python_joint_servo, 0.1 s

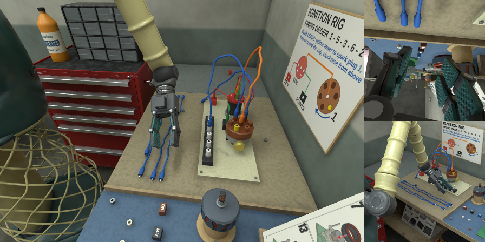R joints 136 2 -6 115 -62 -60 -8, 599 -457 121, -27 -77 -58, 85 -47 22, 48. Torso joints 657. Base. Camera 507 -868 520, 27 74 -61, 94 -35 -1
arm.servo_j([2.368, 0.031, -0.099, 2.004, -1.079, -1.039, -0.148])
arm.gripper.move(0.048)
torso.move(0.657)
base.move(0.000, 0.000, 0.000)

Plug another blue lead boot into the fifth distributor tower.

arm.servo_j([2.314, 0.042, -0.090, 1.957, -1.043, -1.157, -0.264])
arm.gripper.move(0.051)
torso.move(0.656)
